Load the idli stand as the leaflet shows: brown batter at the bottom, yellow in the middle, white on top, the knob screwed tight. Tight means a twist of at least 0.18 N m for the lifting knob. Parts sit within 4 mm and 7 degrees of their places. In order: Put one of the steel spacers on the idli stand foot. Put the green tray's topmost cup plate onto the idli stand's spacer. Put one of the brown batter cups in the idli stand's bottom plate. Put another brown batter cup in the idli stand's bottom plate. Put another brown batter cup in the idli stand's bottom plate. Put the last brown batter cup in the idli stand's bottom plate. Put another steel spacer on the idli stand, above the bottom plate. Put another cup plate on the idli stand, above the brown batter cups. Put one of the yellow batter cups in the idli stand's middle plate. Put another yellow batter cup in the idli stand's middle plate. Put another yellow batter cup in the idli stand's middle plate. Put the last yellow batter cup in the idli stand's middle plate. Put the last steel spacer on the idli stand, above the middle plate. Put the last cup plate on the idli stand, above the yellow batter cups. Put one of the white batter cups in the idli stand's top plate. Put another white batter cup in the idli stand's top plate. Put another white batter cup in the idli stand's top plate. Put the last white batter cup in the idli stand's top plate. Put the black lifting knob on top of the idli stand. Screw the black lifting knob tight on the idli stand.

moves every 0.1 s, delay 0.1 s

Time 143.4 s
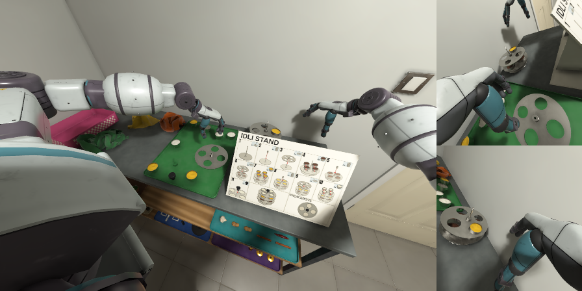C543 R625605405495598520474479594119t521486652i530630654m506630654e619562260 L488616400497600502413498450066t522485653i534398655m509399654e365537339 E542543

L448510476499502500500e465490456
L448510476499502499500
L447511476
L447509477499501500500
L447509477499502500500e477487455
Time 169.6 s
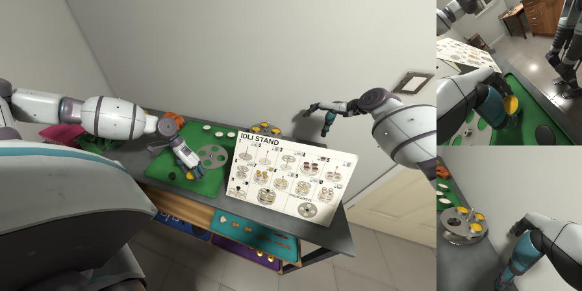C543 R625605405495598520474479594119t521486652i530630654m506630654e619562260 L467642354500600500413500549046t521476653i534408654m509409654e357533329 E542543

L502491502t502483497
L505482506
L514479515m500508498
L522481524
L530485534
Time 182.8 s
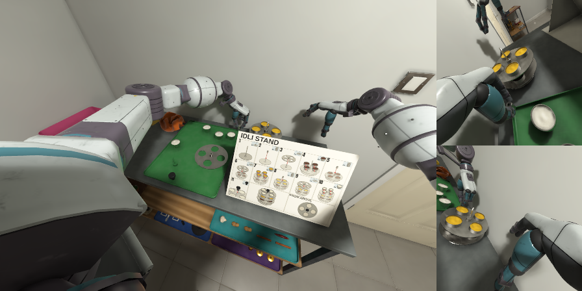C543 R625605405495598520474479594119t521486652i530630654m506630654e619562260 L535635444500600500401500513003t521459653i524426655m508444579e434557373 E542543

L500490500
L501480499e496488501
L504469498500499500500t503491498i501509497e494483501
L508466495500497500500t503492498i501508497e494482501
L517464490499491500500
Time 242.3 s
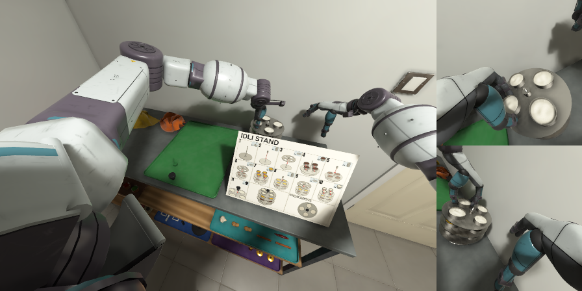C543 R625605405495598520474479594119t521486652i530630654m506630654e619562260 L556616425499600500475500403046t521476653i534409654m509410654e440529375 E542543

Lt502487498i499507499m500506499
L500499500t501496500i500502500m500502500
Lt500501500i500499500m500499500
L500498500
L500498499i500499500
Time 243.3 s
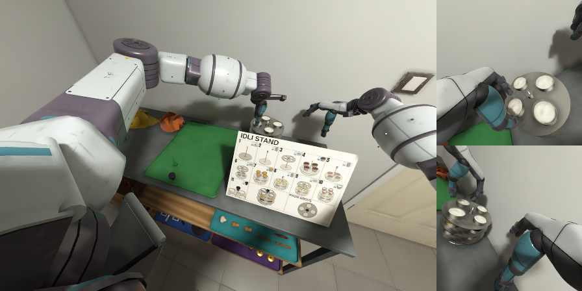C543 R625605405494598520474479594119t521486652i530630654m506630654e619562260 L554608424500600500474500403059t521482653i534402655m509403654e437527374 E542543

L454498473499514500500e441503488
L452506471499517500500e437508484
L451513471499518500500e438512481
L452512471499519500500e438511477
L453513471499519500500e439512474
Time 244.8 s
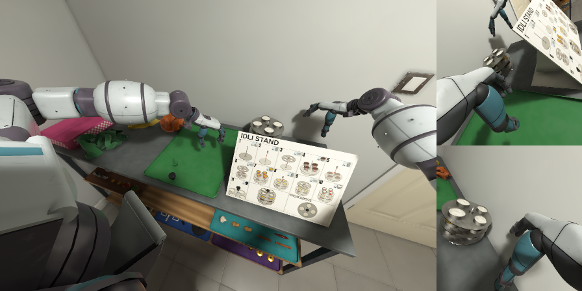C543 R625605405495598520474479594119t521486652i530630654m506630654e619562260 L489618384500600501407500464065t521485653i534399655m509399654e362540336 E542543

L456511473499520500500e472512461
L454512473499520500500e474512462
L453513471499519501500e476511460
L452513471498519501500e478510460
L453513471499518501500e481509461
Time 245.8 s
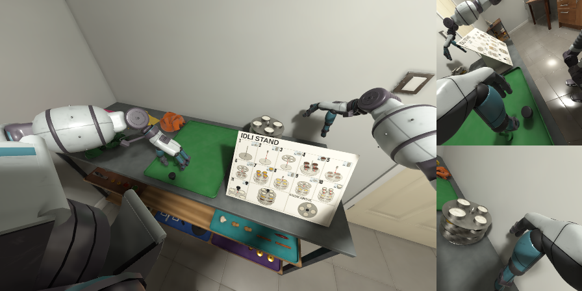C543 R625605405495598520474479594119t521486652i530630654m506630654e619562260 L446629358500600501402500522065t521485653i534399655m509399654e340551297 E542543

L491516495
L497510499
L499504500
hold
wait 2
L499503498t500495500i500504500m500503500
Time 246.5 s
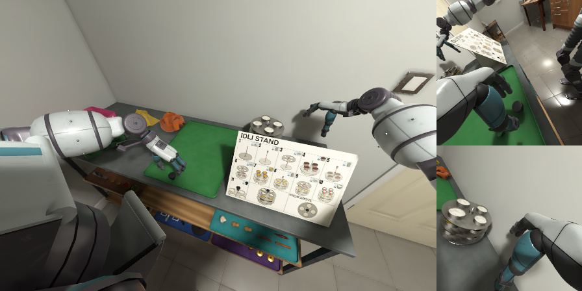C543 R625605405495598520474479594119t521486652i530630654m506630654e619562260 L443635356500600500403500525065t521485653i534399655m509399654e339550294 E542543

L499506496t500493500i500505500m500505500
L499508496i500505500m500505500
L500508496t500496500i500505500m500505500
L500508497t500497500i500502500m500502500e501504500
L500509498t500501500
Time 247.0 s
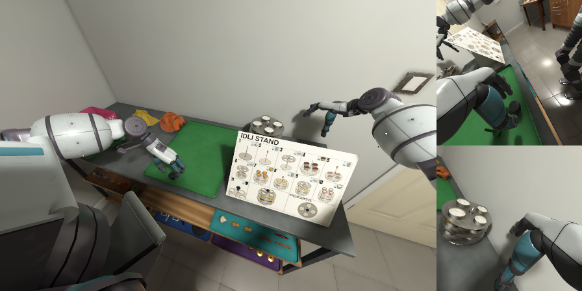C543 R625605405495598520474479594119t521486652i530630654m506630654e619562260 L442637355500600500403500525053t521479653i534405655m509405654e338550294 E542543

L500509499t500499500i500501500m500501500
L499509499t500493499i499505499m500504499
L500508500t500498500i500501500m500501500
L500508500t500501500
hold
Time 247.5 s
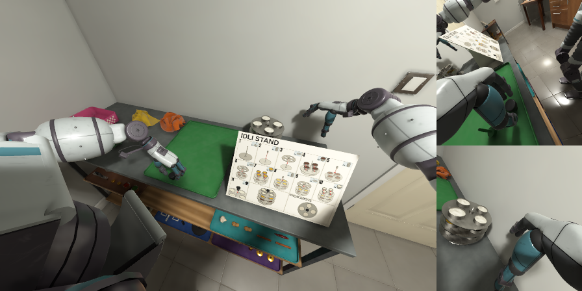C543 R625605405495598520474479594119t521486652i530630654m506630654e619562260 L442642354500600500403500525045t521474653i533409654m509408654e339551295 E542543

hold
L500500500
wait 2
Lt500497500i500503500m500503500
Lt500493500i500507500m500507500
Lt500490500i500510500m500510500
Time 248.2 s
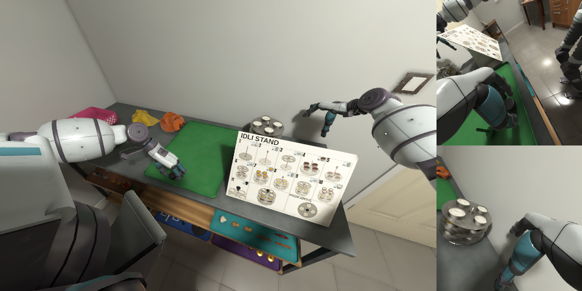C543 R625605405495598520474479594119t521486652i530630654m506630654e619562260 L442643354500600500403500525047t521476653i534408655m509408654e339551295 E542543

Lt500489500i500511500m500511500
Lt500490500i500510500m500510500
Lt500497500i500505500m500505500
Li499502499m500501499
Lt501491497i499504498m500503498
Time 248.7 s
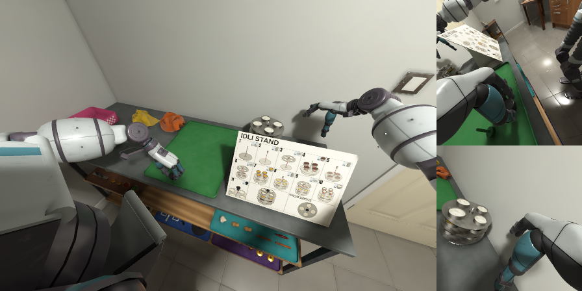C543 R625605405495598520474479594119t521486652i530630654m506630654e619562260 L442643354500600500403500525026t521467654i534420655m509420655e339551295 E542543

Lt502484495i499507497m499506497
Lt502483495i499508498m499507497
L501495501t502483496i499509498m499508498
L503485502t501484496
L511478506i498510498e502501505
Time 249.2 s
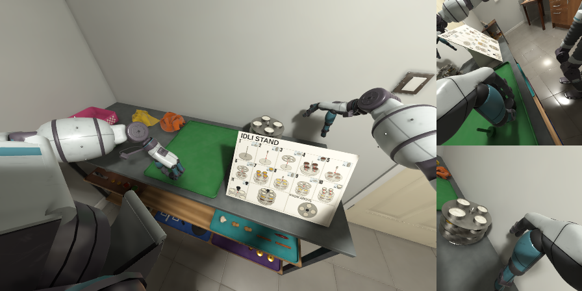C543 R625605405495598520474479594119t521486652i530630654m506630654e619562260 L442642354500600500403500525024t522465653i534419655m509421654e339551295 E542543

L522476511500498500500m500507497
L534478519500496500500
L544481525500494500500
L549485528500493500500e521492549
L551486528500492500500e525492548
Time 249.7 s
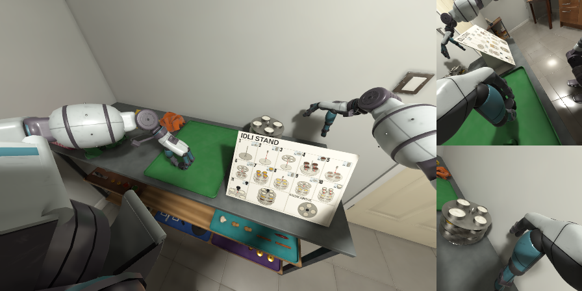C543 R625605405495598520474479594119t521486652i530630654m506630654e619562260 L457631362499600500402499519024t521465653i533420655m509421654e343549306 E542543

L551485528500491499500e527490547
L551484528500491499500e529487546
L551485528501491499500
L552484529501491499500
L552485529501490500500
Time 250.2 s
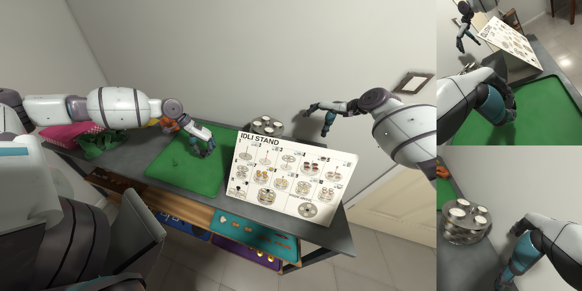C543 R625605405495598520474479594119t521486652i530630654m506630654e619562260 L483624376499600499400499504024t521465653i533420655m509421654e357543330 E542543

L552485529501490500500
L552485528501490499500
L551485529501490499500e541484535
L551485529501490499500e543480533
L551484530501490500500e545481531
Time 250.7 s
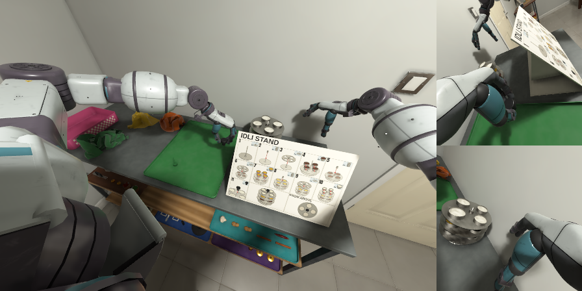C543 R625605405495598520474479594119t521486652i530630654m506630654e619562260 L506617389499600499401499489024t521465653i533420655m509421654e377535350 E542543

L551485529501490500500e548484529
L551486529501490500500e548485526
L552484529501491499500e548485523
L551485529501491499500e550485521
L551485529501491500500e550486518
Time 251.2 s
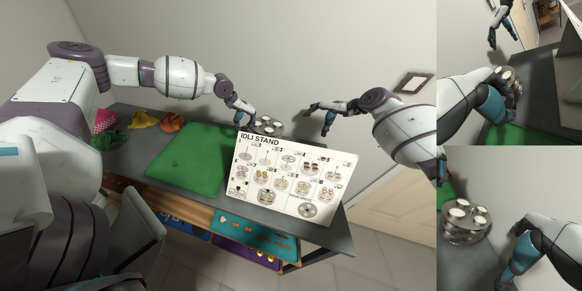C543 R625605405495598520474479594119t521486652i530630654m506630654e619562260 L535609405500600499404499471024t521465653i533420655m509421654e402527364 E542543

L551485530501491500500e552487516
L550486529501492500500e551488513
L547487527501493500500e551490511
L542488525502494500500e546492508
L536490521502494499500e538493505
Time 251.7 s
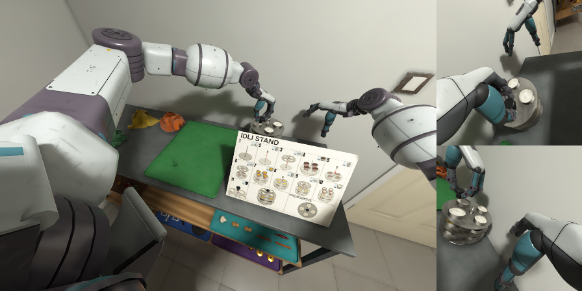C543 R625605405495598520474479594119t521486652i530630654m506630654e619562260 L560602418499600498409499458024t521465653i533420655m509421654e428521372 E542543

L527497517
L518503512501498500500
L509506507501499500500t500484496i499510497
L504503503
hold
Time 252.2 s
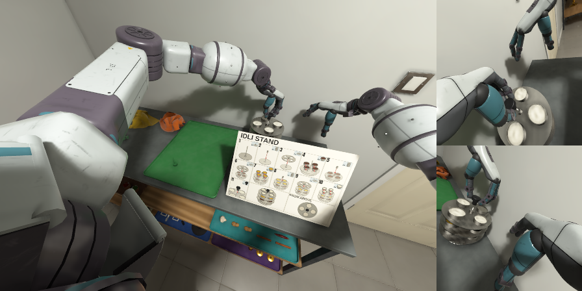C543 R625605405495598520474479594119t521486652i530630654m506630654e619562260 L570602424499600500411499454024t521465653i534420655m509421654e443520374 E542543

hold
hold
hold
hold
L500504501
L499507502
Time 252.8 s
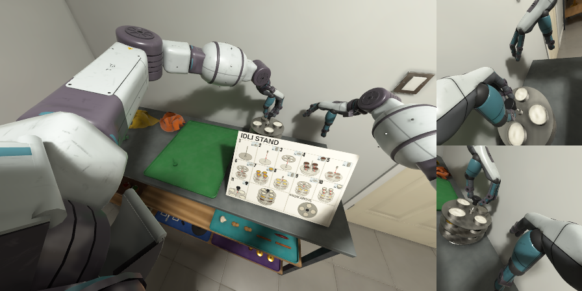C543 R625605405495598520474479594119t521486652i530630654m506630654e619562260 L570602424500600500411500454024t520465653i534420655m509421654e443520374 E542543

L499509502
L500507501
L500507500
L500506499
L500506500
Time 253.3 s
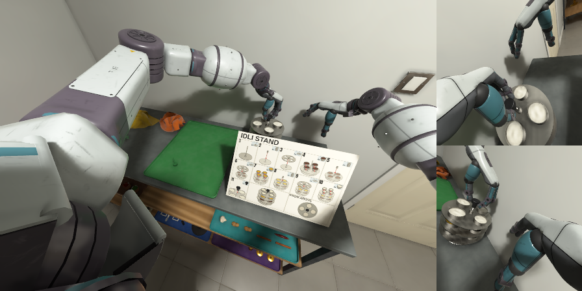C543 R625605405495598520474479594119t521486652i530630654m506630654e619562260 L570606425500600500411500454024t520465653i534420655m509421654e443522374 E542543

L500507500
L500508500
hold
hold
Lt503484496
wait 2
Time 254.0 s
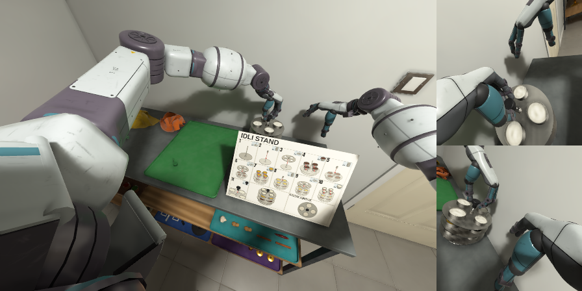C543 R625605405495598520474479594119t521486652i530630654m506630654e619562260 L571606425500600500411500454024t520465653i534421654m509421654e444523375 E542543

L500503500
L500499500
L501498501
hold
L501500500
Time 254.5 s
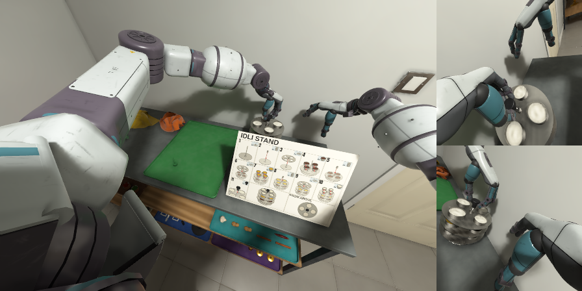C543 R625605405495598520474479594119t521486652i530630654m506630654e619562260 L570605425500600500411500454024t521465653i534420655m509421654e443522374 E542543

L500503499
L500506499e503499500
L500508500
hold
hold
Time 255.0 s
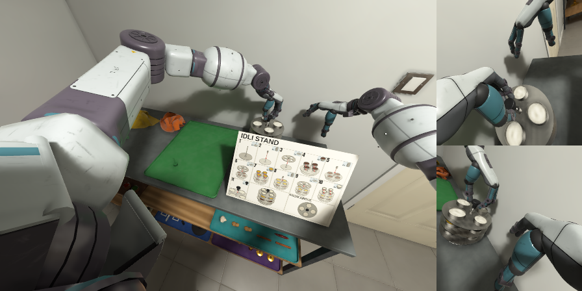C543 R626605405495598520474479594119t521486652i530630654m506630654e619562261 L571606425500600500411500454024t521465653i534420655m509421654e444522375 E542543

hold
hold
hold
L500503500
L499499499
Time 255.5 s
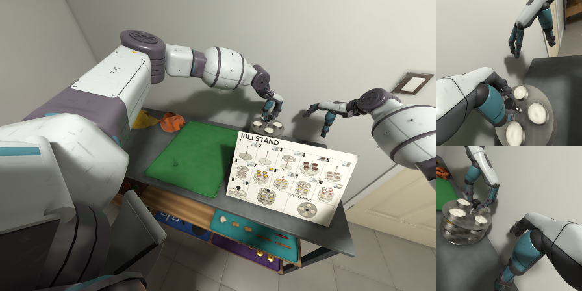C543 R626605405495598520474479594119t521486652i530630654m506630654e619562261 L571606426500600500411500454024t520465653i534420655m509421654e444522375 E542543

L499498499
L498499499
L499500499
L499503499
L500506500
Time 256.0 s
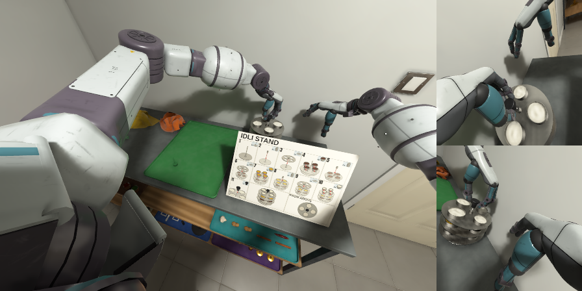C543 R625605405495598520474479594119t521486652i530630654m506630654e619562260 L570606425500600500411500454024t521465653i534420655m509421654e443522374 E542543

L500508500
hold
hold
hold
hold
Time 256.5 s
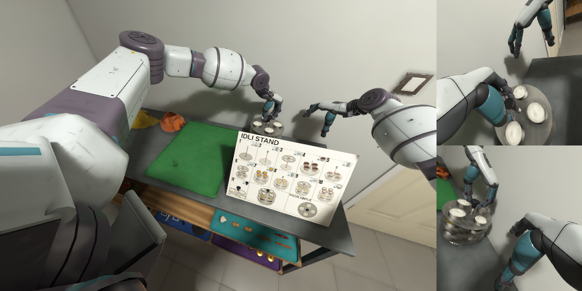C543 R626605405495598520474479594119t521486652i530630654m506630654e619562261 L571606425500600500411501454024t520465653i534421654m509421654e443523375 E542543

Lt504484496m500506498
L500505501
L500501501
L501498500
L502498500
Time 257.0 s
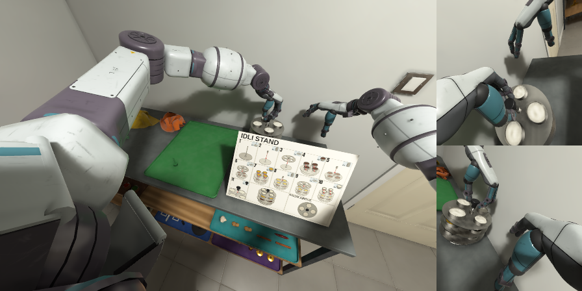C543 R625605405495598520474479594119t521486652i530630654m506630654e619562260 L570606425500600500411500454024t522466653i534420655m509421654e443523375 E542543

L502499500
L500502500
L499505500
L500508500t501483495i498510497
L500507500e502498500
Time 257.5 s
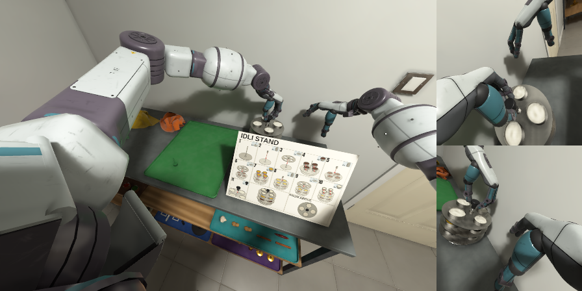C543 R626605405495598520474479594119t521486652i530630654m506630654e619562260 L571607425500600500411500454024t522466653i534420655m509421654e443523375 E542543

Le501498500
hold
L500500500
hold
hold
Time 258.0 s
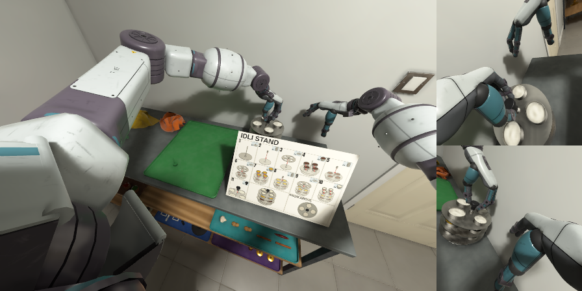C543 R625605405495598520474479594119t521486652i530630654m506630654e619562260 L571608424500600500411500454024t521465653i534420655m509421654e444522375 E542543

L500501500
L500501500
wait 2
L500502500
L500503500
L500503500
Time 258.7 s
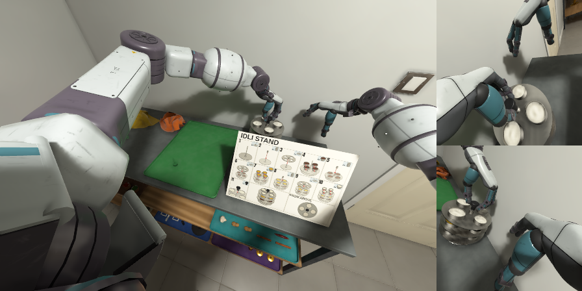C543 R625605405495598520474479594119t521486652i530630654m506630654e619562260 L571608425500600500411500454024t521465653i534420655m509421654e444523375 E542543

hold
hold
L500502501500510500500t501486496i499509497m500505498
L500502501500521500500t501487497m500504499
L500502501500529500500t501488497i499508498e500534502
L499502501500532500500e505544502
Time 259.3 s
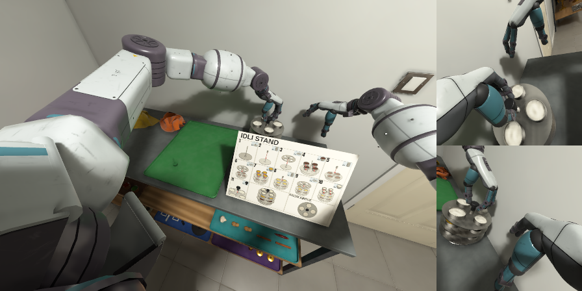C543 R625605405495598520474479594119t521486652i530630654m506630654e619562260 L571608425500600500406500466024t521465653i534420654m509421654e444526375 E542543

L499501501500535500500t501489498e513550501
L499502501499539500500m500504499e526548499
L499502501499540500500
L499502501499536501500
L499502501500527501500
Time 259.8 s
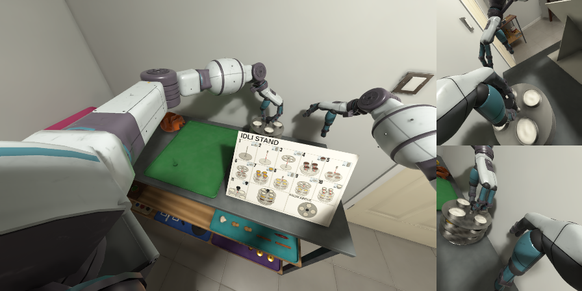C543 R625605405495598520474479594119t521486652i530630654m506630654e619562260 L571608425501600500404501527024t522465653i534419655m509420655e452547375 E542543

L499502501500514501500t500490498
hold
hold
hold
Lt500492498i498507498m500504499
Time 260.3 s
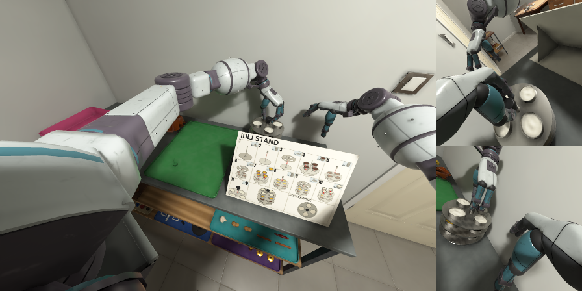C543 R625605405495598520474479594119t521486652i530630654m506630654e619562260 L571608425501600500413500549024t521465653i534419655m509420655e462549375 E542543

Lt500497499i499503499m500502499
Lt500501500i501500500m500499500
Li500499500
Lt500501500m500499500
Lt500501500i500499500
Lt500503500i500499500m500498500
Lt500506500i500495500m500493500
Lt500506500i499493499m500492499
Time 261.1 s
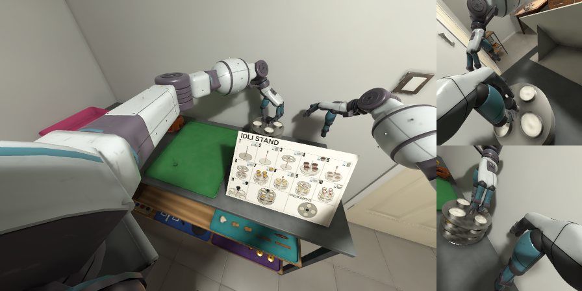C543 R625605405495598520474479594119t521486652i530630654m506630654e619562260 L571609425500600500413500549029t521466653i534416655m509418655e462548375 E542543

hold
Li500498500m500499500
Li500501500
hold
L500500500500490500500
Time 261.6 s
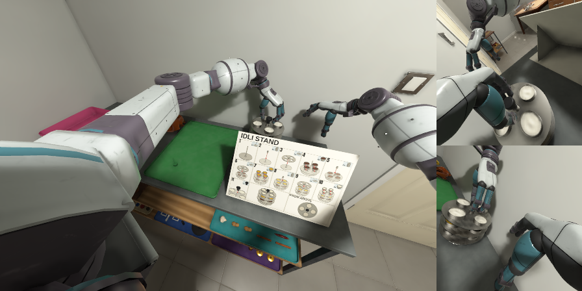C543 R625605405495598520474479594119t521486652i530630654m506630654e619562260 L571609425500600500413500549042t521473653i534410655m509410654e462549375 E542543

L500500500500477500500
L499500500500467500500e461488502
L499500499500464499500
L499499499500463499500e464480500
L500501498500464499500
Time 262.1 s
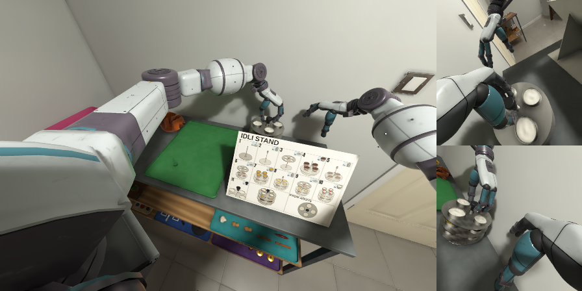C543 R625605405495598520474479594119t521486652i530630654m506630654e619562260 L571609425499600500401499513041t521473653i534411654m509411655e450545375 E542543

L501499499500465499500
L501499500500467499500
L500499500501468499500e495478500
L499500499501468499500
L500499499501468499500e504483500
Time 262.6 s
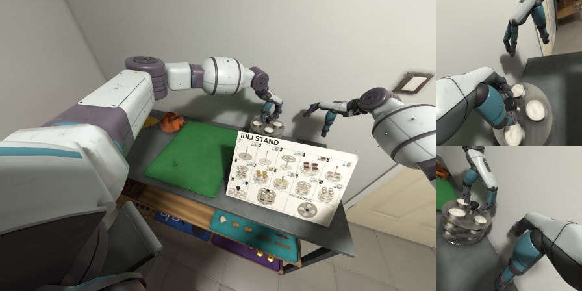C543 R625605405495598520474479594119t521486652i530630654m506630654e619562260 L570609425499600499411499455041t521473653i534411654m509411655e441536375 E542543

L500501499500467500500
L501500500500463501500
L501501500500459501500e524495501
L502500500501454501500
L502499500501449501500e545497500
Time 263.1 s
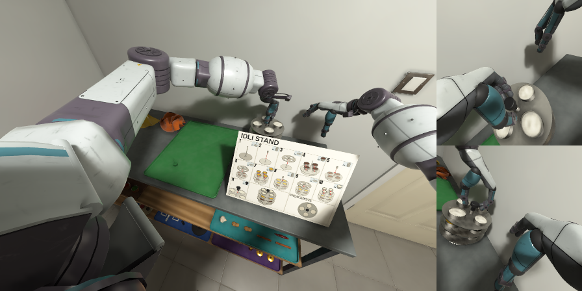C543 R625605405495598520474479594119t521486652i530630654m506630654e619562260 L571609425500600499453499412041t521473653i534411654m509411655e447531375 E542543

L502500500501446501500
L501500500501445502500e559500495
L501500499500449502500
L501499499500457502500
L500501499500470502500
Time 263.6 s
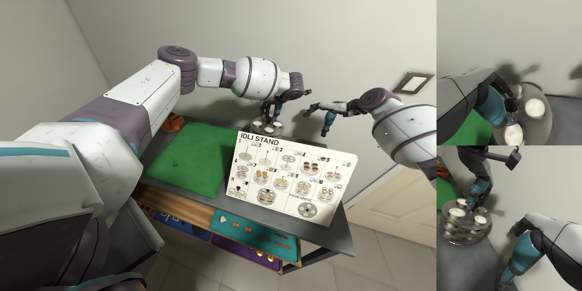C543 R625605405495598520474479594119t521486652i530630654m506630654e619562260 L571609425502600499539499408041t521473653i534411654m509411655e469531374 E542543

L500500500501485502500
hold
hold
hold
Lt500499500i500501500m500502500
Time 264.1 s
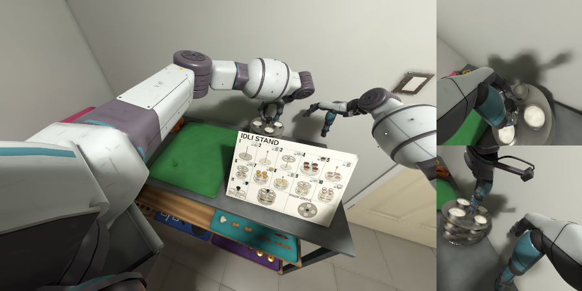C543 R625605405495598520474479594119t521486652i530630654m506630654e619562260 L571609425500600500562500422041t521473653i534411654m509411655e479534372 E542543

Lt500495500i500504500m500505500
Lt500492500i500508500m500509500
Lt500490500i500510500m500505500
Lt500502500i500504500m500505500
Li500504500m500504500
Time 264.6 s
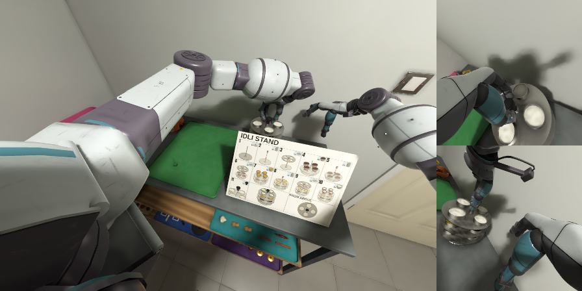C543 R625605405495598520474479594119t521486652i530630654m506630654e619562260 L571609425500600500562500421028t521467654i534419655m509418655e479534372 E542543

Lt500496499i500501499m500502499
Lt501490498i499503499m500502498
L500500500500502500500t501489498m500502498e499496500
L500500500500512500500i499503499e489494503
L500499501500526500500t501490498i500504499m500503499
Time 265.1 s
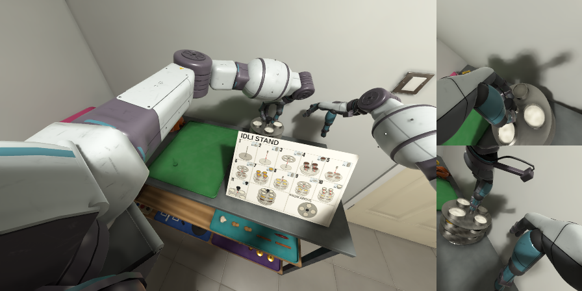C543 R625605405495598520474479594119t521486652i530630654m506630654e619562260 L571609425500600500560500420026t521467653i533420654m509421654e478533372 E542543

L499500501500540500500t501492498e457493507
L498499501500550499500t501491498m500504499
L498499501500554499500t501489498i499505499e442496505
L498500501500555499500
L499499501500552499500t499489498e453500501
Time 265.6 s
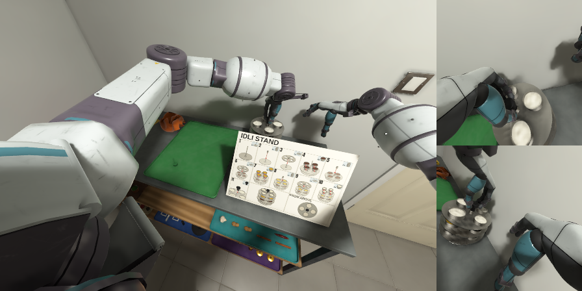C543 R625605405495598520474479594119t521486652i530630654m506630654e619562260 L571609425498600500489500401026t523467653i534420654m509421654e459530375 E542543

L499499501499548498500e463496499
L499499501499542498500
L499499501499537498500
L499500501500534498500e487506500
L499499502500533498500
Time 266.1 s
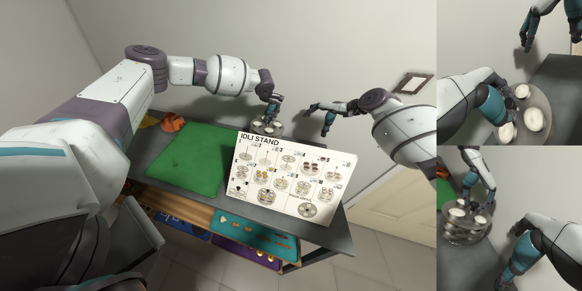C543 R625606405495598520474479594119t521486652i530630654m506630654e619562260 L571609425499600500424499435025t522466653i534419654m509420654e444530375 E542543

L499499502500532499500
L499499502499532499500
L499499501499532500500t498491497i499507498e506530500
L499499501499534500500e513541499
L499499502500536500500e522546498
